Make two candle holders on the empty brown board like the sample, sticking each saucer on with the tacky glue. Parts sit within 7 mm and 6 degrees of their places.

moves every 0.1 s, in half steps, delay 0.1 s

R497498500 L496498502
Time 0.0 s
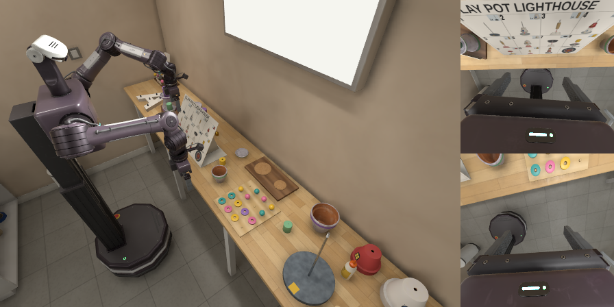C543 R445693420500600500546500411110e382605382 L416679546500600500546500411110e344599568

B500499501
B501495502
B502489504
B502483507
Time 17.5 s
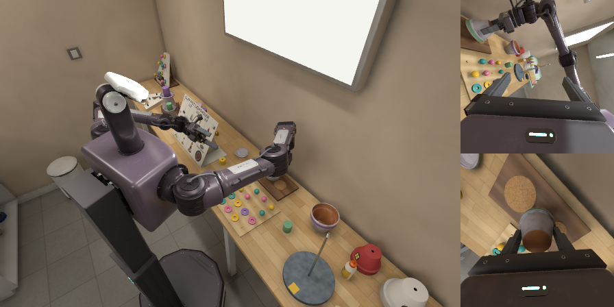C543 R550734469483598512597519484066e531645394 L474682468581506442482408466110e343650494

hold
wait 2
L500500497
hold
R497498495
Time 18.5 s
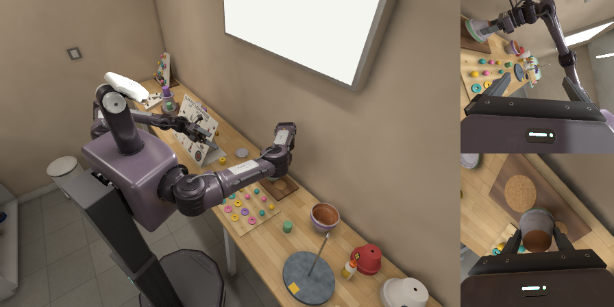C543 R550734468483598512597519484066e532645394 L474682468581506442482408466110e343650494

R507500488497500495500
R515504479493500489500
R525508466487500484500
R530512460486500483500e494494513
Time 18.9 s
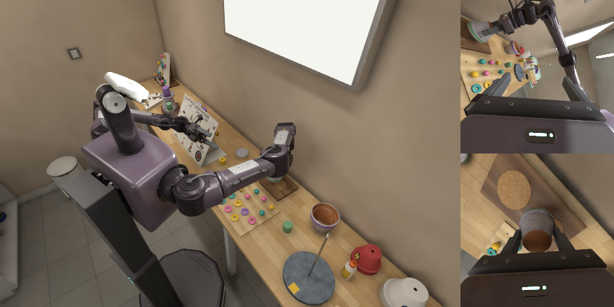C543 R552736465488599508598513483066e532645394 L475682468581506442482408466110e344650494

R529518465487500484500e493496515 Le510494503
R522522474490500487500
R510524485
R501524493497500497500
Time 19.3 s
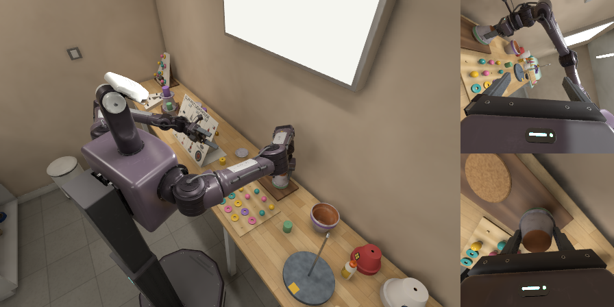C543 R558740459499600499599501483066e531644395 L475682468581506442482408466110e344649494

R498522496
R497516497
R498510496
R497504497
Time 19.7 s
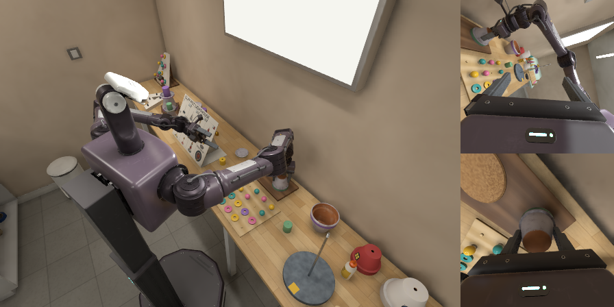C543 R559745459499600498599500483066e530647397 L475682468581506442482408466110e344649494

R497504497501500498500
hold
hold
hold
R498498499
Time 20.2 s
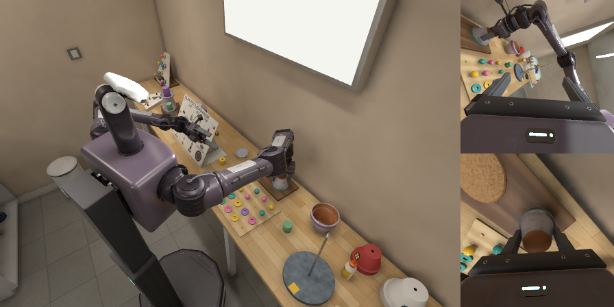C543 R559745459499600499599501483066e530647396 L475682468581506442482408466110e344649494

hold
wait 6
R498498496500500500540
R498498496500500500540
R498498496500500500540
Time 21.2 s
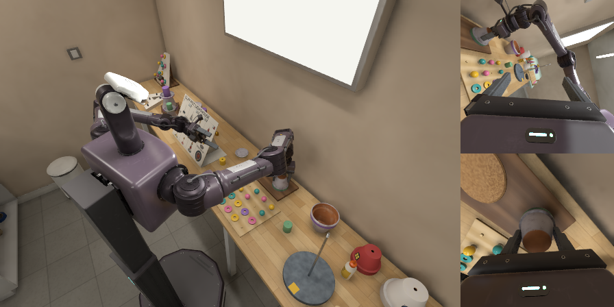C543 R559745459500600499599500483066e530647396 L475682468581506442482408466110e344649494

R498498496500500500540
R498498496500500500540
R497498497500500500527
hold
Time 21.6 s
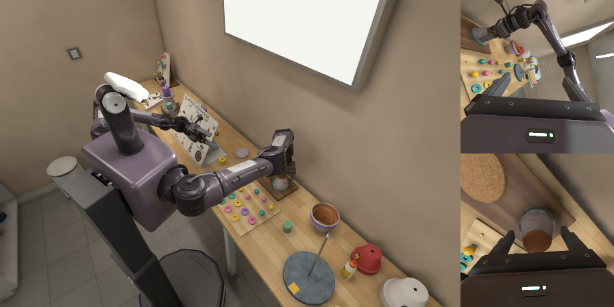C543 R559745459499600499599500483097e530647396 L474682468581506442482408466110e344649494

hold
hold
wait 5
R501498496
hold
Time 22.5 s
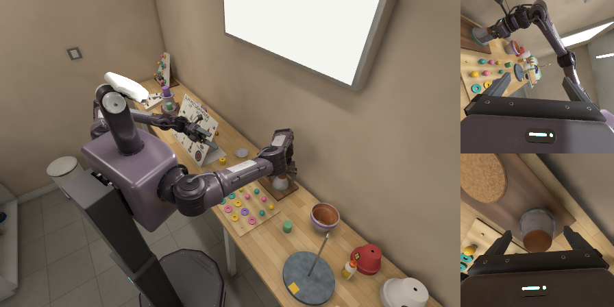C543 R558745459499600499599500483110e530647396 L475682468581506442482408466110e344649494

hold
hold
R498494496
R495484496
R497464495
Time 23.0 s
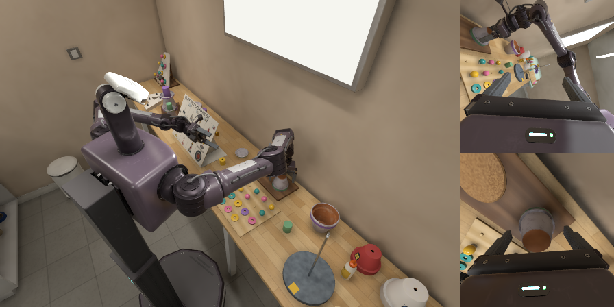C543 R559744458499600498599500483110e530647396 L475682468581506442482408466110e344649494

R499446492501500498460
R507438480501502498460
R514442462500504500460
R523456441502508501500
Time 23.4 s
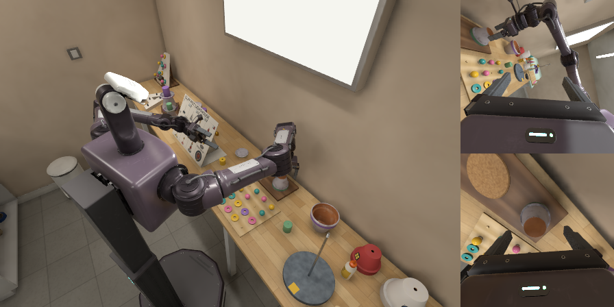C543 R560732456500600499598500482110e533641391 L474682468581506441482408466110e344649494

R533470423502510501460e522470435
R539478410500510500460e519472430
R540482405501510498464e516484428
R540486405503512500500
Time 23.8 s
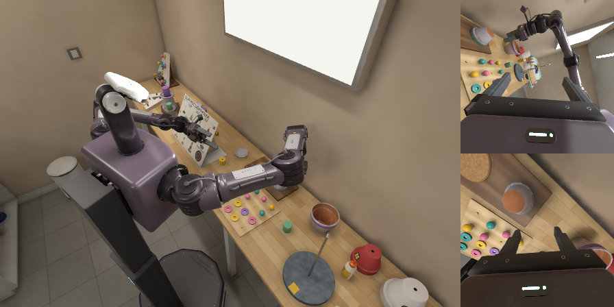C543 R567726439500600500597500475065e538635376 L475682467581506442482408466110e344649494

R541486407503512500500
R540486405500510500500
R540486408500510500500
R533494416501510498500
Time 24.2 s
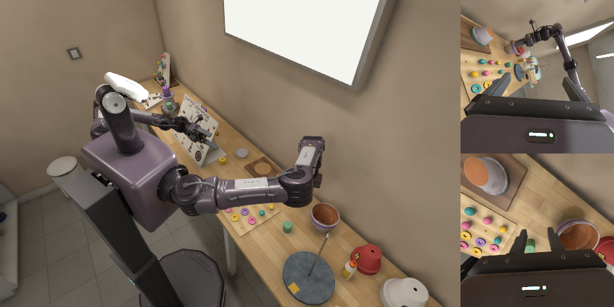C543 R577723418500600502594500467043e540634357 L475682467581507442482408465110e344649494

R529502428501508498500
R521516450500506500500
R513528469500504500500
R506526487
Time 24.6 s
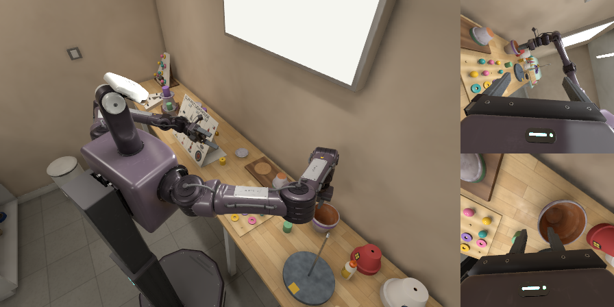C543 R583726404501600503592500462043e539636346 L475682467581507442482408465110e344649494

R499518494
R496508499
hold
hold
